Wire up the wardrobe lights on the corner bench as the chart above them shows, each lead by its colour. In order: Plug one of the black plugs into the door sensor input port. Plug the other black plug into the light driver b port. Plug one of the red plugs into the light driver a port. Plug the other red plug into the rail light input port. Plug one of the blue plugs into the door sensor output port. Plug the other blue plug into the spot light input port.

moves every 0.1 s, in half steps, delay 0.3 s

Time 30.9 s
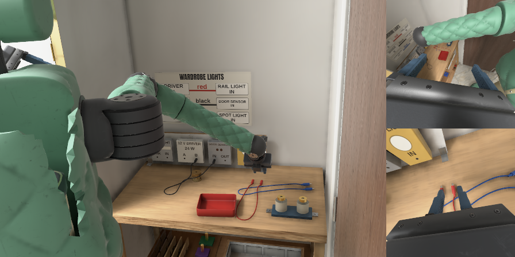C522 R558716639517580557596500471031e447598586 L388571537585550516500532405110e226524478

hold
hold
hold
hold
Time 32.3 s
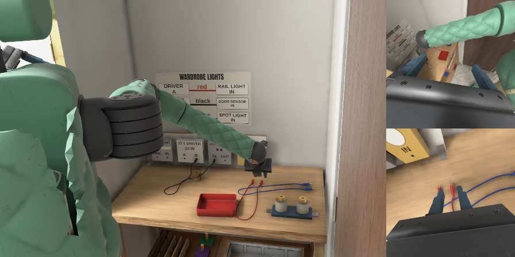C522 R558720640518579559596500472031e448603586 L387571537585549516500532405110e226524478

R503530501e514526496
R502518499
R501506497
hold
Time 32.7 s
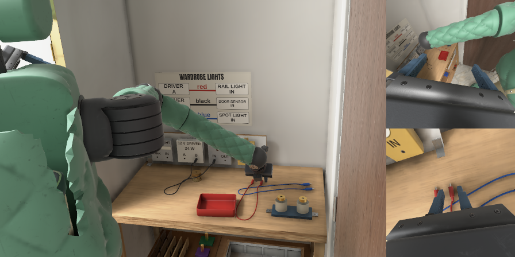C522 R559727642518579559596500471031e451607585 L387571537585549516500532405110e226524478

R501498497
R501498497500500500468
hold
hold
hold
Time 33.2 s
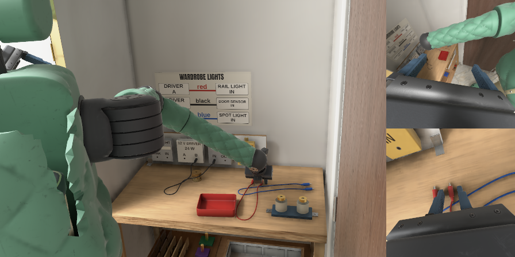C522 R559729642518579559596500471031e452610585 L387571537585549516500532405110e226524478

hold
hold
hold
hold
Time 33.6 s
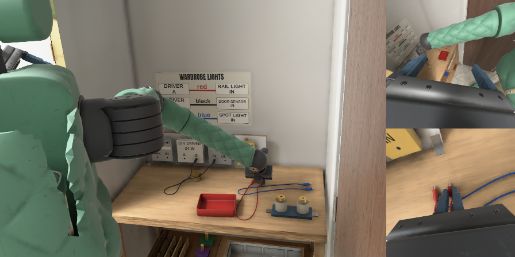C522 R559729642518579559596500471010e452610585 L387571537585549516500532405110e226524478

R501488497
R499474498
R496446500e492466506
R487426501e484448507
R464428512e465446505
R437448521e447458499
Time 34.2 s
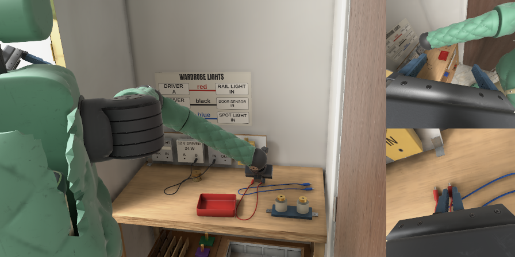C522 R559727642518579559596500471010e451608585 L387571537585549516500532405110e226524478

R415470529e437472495
R405486533e435484492
R401498533500498500500e436492489
R402496535e435492487
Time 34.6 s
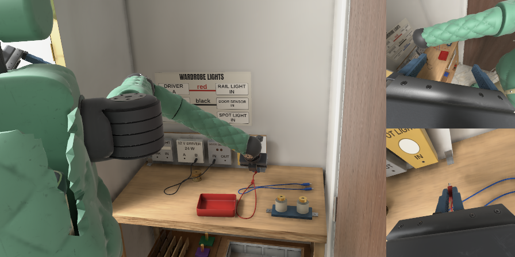C522 R552714645518579559596500471010e443597586 L387571537585550516500532405110e226524478

R403496537e439490486
R402498535e443494486
R402496535e444488483
R401500533501498502500e450492485 Le498518516
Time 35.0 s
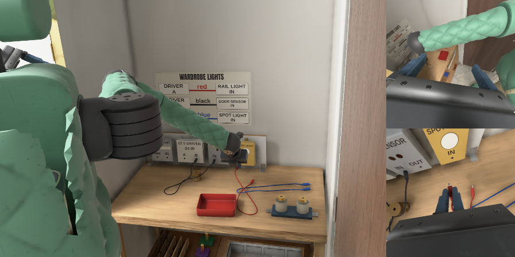C522 R532712652518579559596499471010e428593583 L387571537585549516500532405110e226524478

R400496536e451488483
R401500533e459494486
R404496536e463488486
R402498535e468490488
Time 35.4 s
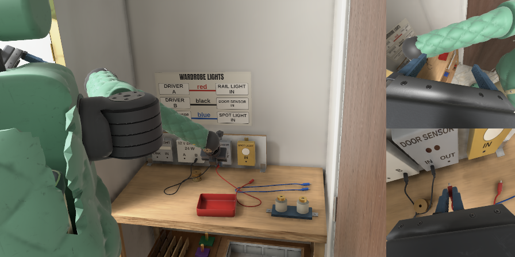C522 R512712659518579559596500472010e415589580 L387571537585549516500532405110e227523478

R402496535500498500500
R405498533
R412500537
R424506541e506496504
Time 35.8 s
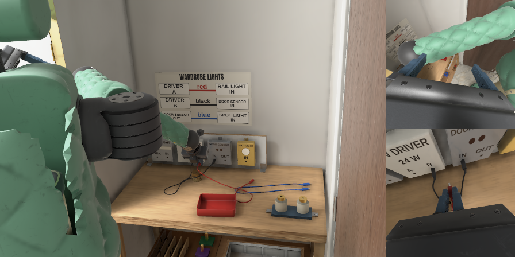C522 R490712667517579560596500472010e405586576 L387571537585549516500532405110e227524479

R455516546
R486524548498498501500
R504524538
R508512523501498502500
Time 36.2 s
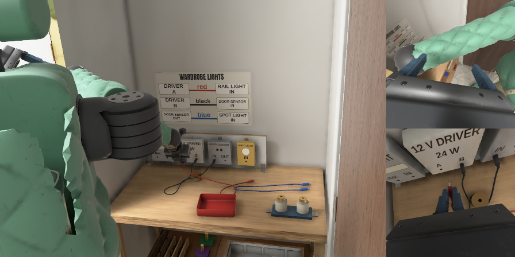C522 R472713675517579560596500473010e399585573 L387571537585549516500532405110e227523479

R505504506
hold
hold
hold
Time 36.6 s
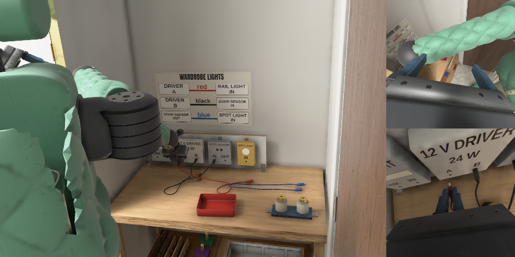C522 R470717683516579559597500474010e406587576 L387571537585550516500532405110e227523479

hold
hold
R505502498
R505502496
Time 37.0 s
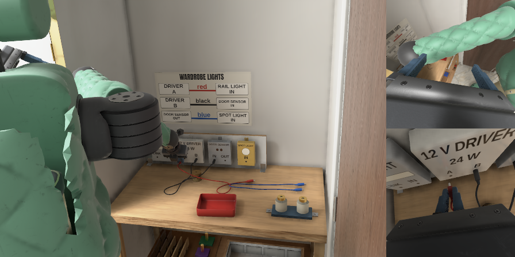C522 R470717683516579560597500474010e406587576 L387571536585549516500532405110e227524478

R504502494
hold
hold
hold
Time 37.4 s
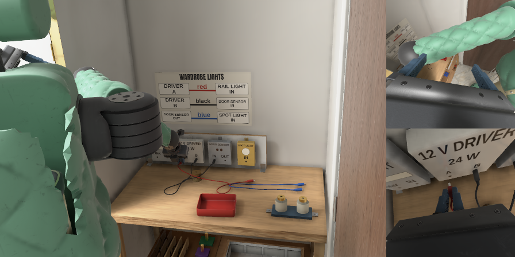C522 R471718684516579560597500474010e406587576 L387571537585549516500532405110e227523479

hold
R506498499
R510498502
R511498504
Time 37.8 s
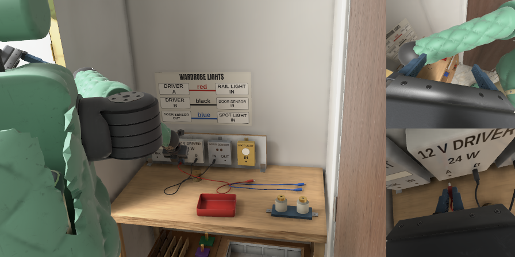C522 R470718683516579560597500474010e406588576 L387571537585549516500532405110e227523478

R509498505
R507496506
R505496506
R505498506
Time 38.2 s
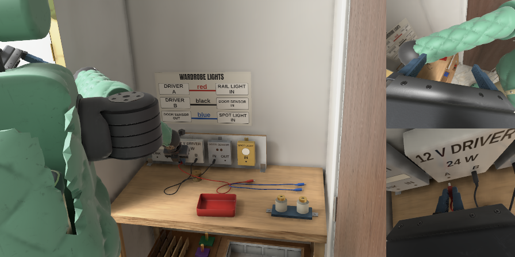C522 R472718684516579560597500474010e408588577 L387571537585549516500532405110e227523479

R505498506
R507498506498502501500
R505500506
R505500506e523514507
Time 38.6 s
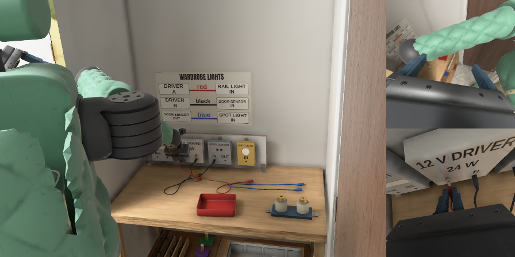C522 R472718687516579560597500474010e410587578 L387571537585549516500532405110e227523478

R505500506e515522504
R506500508
R507500510
R507500510
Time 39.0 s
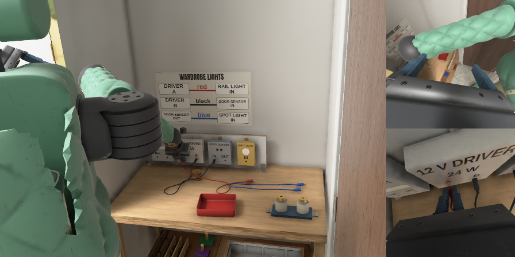C522 R473717688516579559596500473010e413587579 L387571537585549516500532405110e227523479

R507500510e512524503
R506500508e507528501
R508500512e510532502
R508500514e517522503
